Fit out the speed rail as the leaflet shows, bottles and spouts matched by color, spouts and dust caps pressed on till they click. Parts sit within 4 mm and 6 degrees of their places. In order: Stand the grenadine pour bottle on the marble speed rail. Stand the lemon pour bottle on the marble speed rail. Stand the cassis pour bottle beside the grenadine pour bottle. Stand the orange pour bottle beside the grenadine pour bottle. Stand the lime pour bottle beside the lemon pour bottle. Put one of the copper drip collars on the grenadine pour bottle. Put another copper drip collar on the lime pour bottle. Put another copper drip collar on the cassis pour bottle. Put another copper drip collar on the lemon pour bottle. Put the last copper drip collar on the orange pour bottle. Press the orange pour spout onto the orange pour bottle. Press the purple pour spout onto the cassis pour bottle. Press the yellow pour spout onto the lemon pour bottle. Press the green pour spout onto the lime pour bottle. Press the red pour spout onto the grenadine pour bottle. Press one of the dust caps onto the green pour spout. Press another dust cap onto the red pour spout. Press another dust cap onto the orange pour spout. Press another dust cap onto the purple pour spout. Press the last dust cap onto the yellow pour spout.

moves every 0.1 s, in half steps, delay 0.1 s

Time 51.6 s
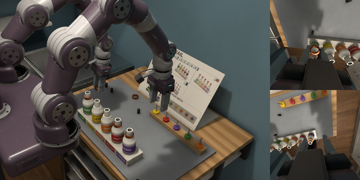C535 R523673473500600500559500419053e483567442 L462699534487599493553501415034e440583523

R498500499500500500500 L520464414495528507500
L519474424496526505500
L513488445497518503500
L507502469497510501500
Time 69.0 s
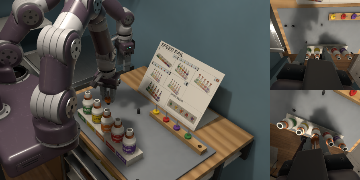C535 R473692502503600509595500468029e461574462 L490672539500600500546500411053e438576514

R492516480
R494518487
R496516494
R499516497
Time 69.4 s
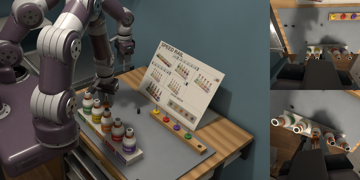C535 R472696499503600508595500468029e461575463 L490672539500600500546500411053e438576514

R499516497
R499518497
R499516497
R498514499
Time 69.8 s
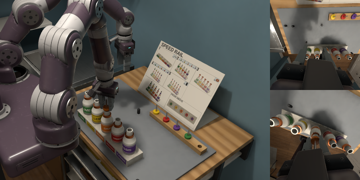C535 R472700499503600508595500468029e462578465 L490672539500600500546500411053e438576514

R498512499
R498516499
R499518497
R499518497
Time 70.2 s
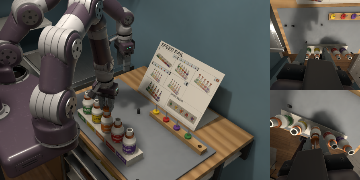C535 R472701499503600509595500468029e462579466 L489672539500600500546500411053e438576514

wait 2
R497508497
R497502497497500501518
hold
R497502497500500500500
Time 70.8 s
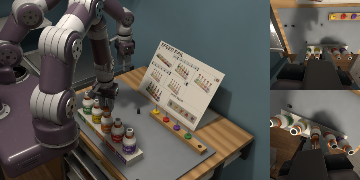C535 R472701499503600508595500468029e462579466 L490672539500600500546500411053e438576514

R497502497
hold
hold
R498494499 L498498499
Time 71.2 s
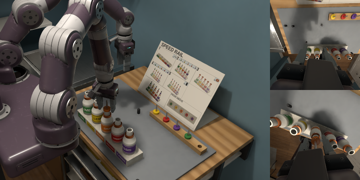C535 R472701499503600508595500468047e462579466 L490672539500600500546500411053e438576514

R499482497 L490498509500498500500
R499466497 L479498522500492500500
R501444498 L466498537501486498500
R507430498500502500500 L457498548503484499500
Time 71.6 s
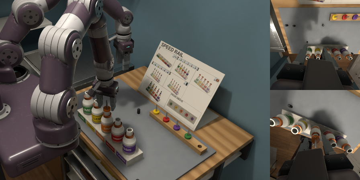C535 R472697499503600509595500468047e461577464 L488672542500600500548500412053e437576516

R530438500500508500500 L462498540502488501500
R554456502498516499500 L476498525500492500500
R581482506498522499500
R597504507500526500500 L499500502
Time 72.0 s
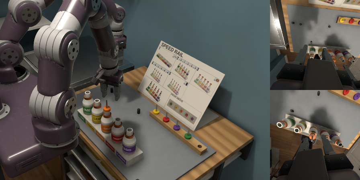C535 R478685499504600509593500462047e462570457 L480672550501600500556499417053e433574520

R603516509500526500500
R599524508500524500500
R597530507501520498500
R595536507501518498500
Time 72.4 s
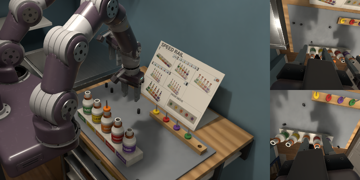C535 R500688502503600507584501446047e474576460 L481672551501600500556500417053e433575520

R595540507499518497500
R595542507499518496500
R593544506501516496500
R591546507501514498500
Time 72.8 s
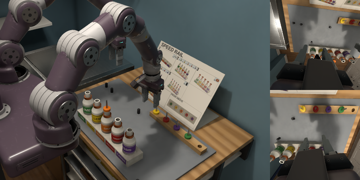C535 R521696504505600506576500435047e487588463 L480672551501600500556500417053e433574520

R591550507501514498500
R586552508501514496500
R576552506501512496500
R564548504501508498500
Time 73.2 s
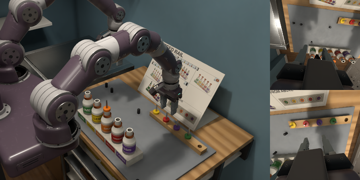C535 R540707506505600505569500427047e499605465 L480672551501600500556500417053e433574520

R542538502503504499500
R521526501
R506514500501502496500
R501504498
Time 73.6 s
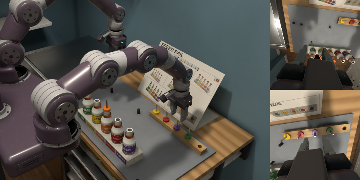C535 R550716507505600506566501425047e504619465 L481672551501600500556500417053e433574520

hold
hold
R498498499
hold
R498502499
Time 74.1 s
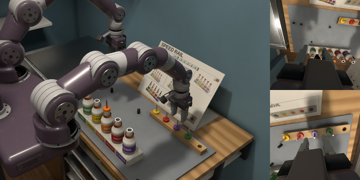C535 R551716507507600506565500424047e504619465 L480672551501600500556500417053e433574520

R498512499
R497528501
R497546501
R499552502500498500500
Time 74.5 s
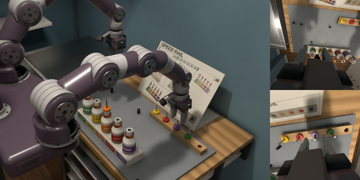C535 R550721507507600505565500424047e504622465 L480672551501600500556500417053e433574520

R499548502
R498536499
R496522499
R498510499
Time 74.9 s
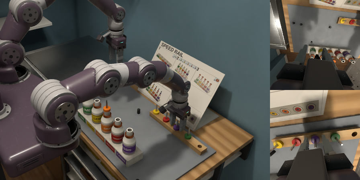C535 R551731508506600505566500425047e504633466 L481672551501600500556500417053e433574520

hold
hold
R499498497500500500460
R499498497500500500460
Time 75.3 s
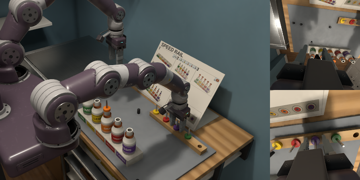C535 R551732508506600505566500425047e504635466 L480672551501600500556500417053e433574520

R497498497500500500460
R496498499500500500490
R498494499501500498490 L499500497500500500494
R498482499501500498490 L508506494500502500500
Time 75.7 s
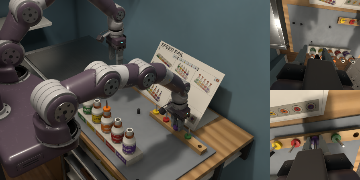C535 R551732508506600505566500425029e504635466 L480672551501600500556500417053e433574520

R497468497 L520516490503504499500
R490450492 L540534484503508497500
R480436484 L556548480505512493500
R461432471 L568556476505514491500
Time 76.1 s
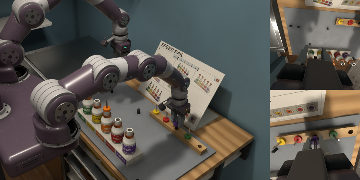C535 R550724507508600506566500425029e504627466 L487678548502600501552500415047e437578520

R441432458499498502500 L571558472506514489500
R428438451 L573560473507514486500
R423444447 L573560473505512485500
R422450444497498503500 L573560473505512485500
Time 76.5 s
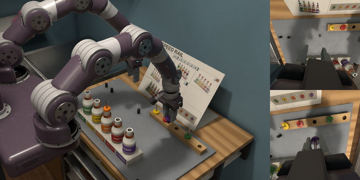C535 R537710498508599507567500425029e499604462 L503691543509599505543501410047e447589518

R420454444 L575560474505512485500
R420456444499496504500 L575560474505512485500
R418458443 L573560475505510487500
R418460443499496502500 L566554475504510489500
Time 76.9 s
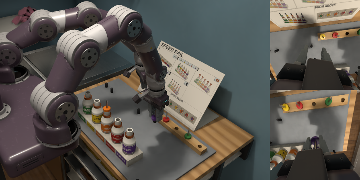C535 R521700486507600507568500427029e490586456 L520704537519598507535500406047e455604515

R420462444497496501500e457444472 L556544480503508491500
R425466448497496501500e461452473 L539530486503506492500
R433470455e465462475 L524518492
R450480467499498502500e473476482 L510510495
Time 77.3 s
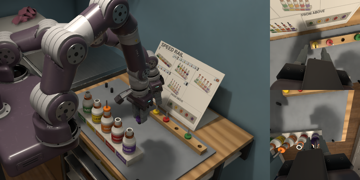C535 R505693475507600507570500429029e480573449 L531713533523597508530501405047e461620512

R469486480499498502500e485488488
R486494493e493496495
R494498498e499500502
L497498501501500498500
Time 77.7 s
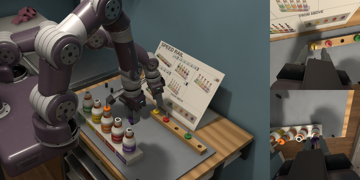C535 R500690471506600506571500429029e475569445 L532714533524597508530500405047e461622512

L498496499
hold
hold
hold
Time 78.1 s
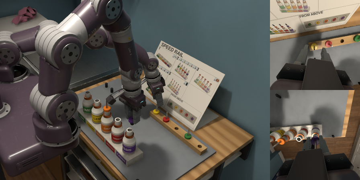C535 R500690471506600506571500429029e476569446 L532714533525597508530500405047e461622511

L497498501
L497498503
hold
hold
hold
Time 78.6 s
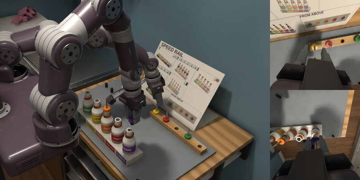C535 R500690471506600506571500429029e476569446 L532714534525597508530500405047e461622512

R493506495 L498508499
R488514492 L498522499
R488516492 L501538498
R490516492 L501550498
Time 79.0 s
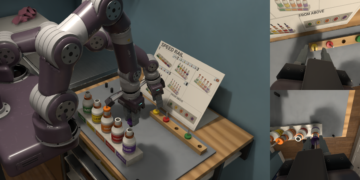C535 R499693470506600506571500429029e476570446 L532717533525597508530500405047e461624512

R492516493 L498550499
R493516495 L498542499
R494516498 L498530499
R497516501 L498518499500500500460
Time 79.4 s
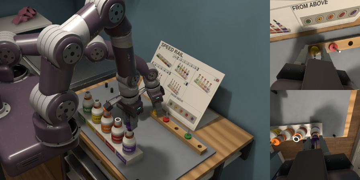C535 R497697469506600506571500429029e477572447 L532728533524597508530500405047e461636512

R498516499 L498506499501500498460
R498516499 L496500499501500498470
R498514499
R498514499
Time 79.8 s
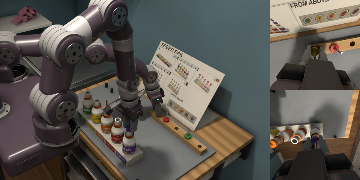C535 R497700469506600506571500429029e479576450 L533729533525596508530501405029e461639511

R498514499
R498516499
hold
R498516499
hold
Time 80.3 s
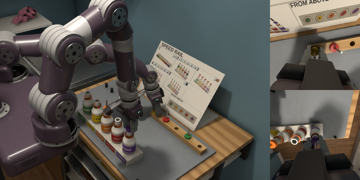C535 R498701469507600507571500429029e480576450 L532729533525596508530500405029e461639511

hold
R496508499
R496502499500500500518
R496500499
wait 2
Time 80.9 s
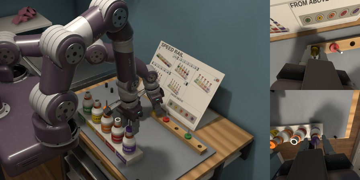C535 R497701469506600506571500429047e480577450 L532729533525597508530500405029e461639511

R498496499 L498498499
R498484499 L498484499
R500466500 L496466499
R506444502 L488444498
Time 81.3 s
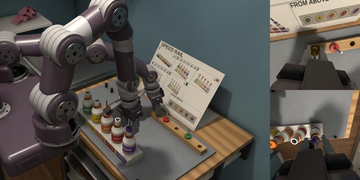C535 R498700469506600507571500429047e479575449 L532729533525597508530500405029e461637511

R515428505500504500500 L471432492
R538438513500508500500 L447428483
R561460524500508500500 L423432477
R580488531497510501500 L411440475
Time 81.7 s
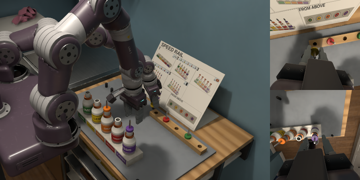C535 R502687470507600507569500427047e475567443 L527715531526596509530501405029e460617511

R590512534498510499500 L408448473497500503500
R590528534501510498500 L406452473
R586536533501510498500 L402454471
R582542532501508498500 L401454469
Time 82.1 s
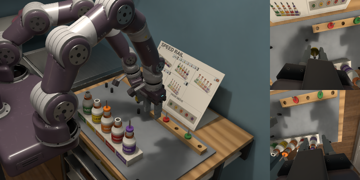C535 R521688478506600505564500423047e485574448 L507704526526596508530500405029e451594509

R580546531501506498500 L401456469
R581550529501506498500 L401460469
R580554531501506496500 L402462471
R578556530501506496500 L408466473499498502500
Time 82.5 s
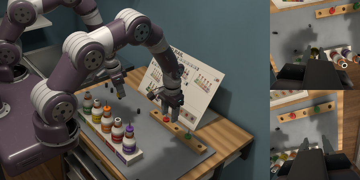C535 R539699485506600505559500420047e498589453 L486694520526596508530500405029e439578505

R575556529 L418470475
R567552526501504496500 L441480481
R558546523 L462488488e474486491
R543534516e511550504 L481494493e483498494
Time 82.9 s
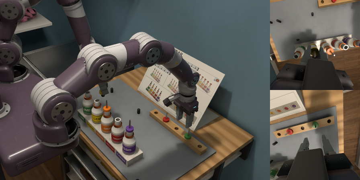C535 R555711491506600504557500418047e507609457 L469688515526596508531500405029e428569502

R526522509501502498500e511546504 Le496502499
Re504530501 Le506500502
hold
R497498501
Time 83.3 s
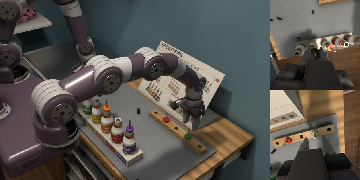C535 R562716494506600504555500417047e510620458 L467688514525597508531500405029e426569501

hold
R498500499 L496500499
R498508499 L492506499
R498520499 L486514497
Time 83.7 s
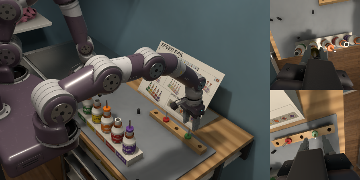C535 R562716494507600504555500417047e510621458 L467688514525597508531500405029e426569501

R497538501 L484518496
R497550501501498498500 L484518496
R496550501 L489516496
R497542501 L492516497
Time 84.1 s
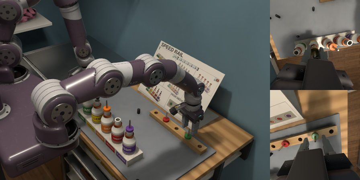C535 R562724494507600504556500417047e510628458 L464692514525597508531500405029e428571502

R498528499 L494516498
R498516499502500501460 L496518499
R498506499502500501460 L498516499
R498502499501500498460 L498516499
